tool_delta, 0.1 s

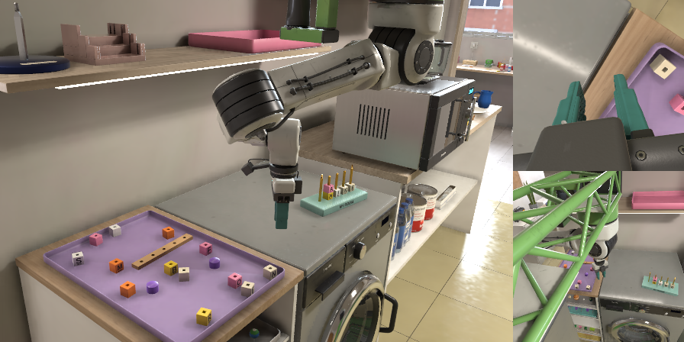R 77 517 1024, 0 100 0, 3 0 -100, 33. Base. Camera 624, 1 35 94, 100 -3 0

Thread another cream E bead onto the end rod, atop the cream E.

R478550509500500512500
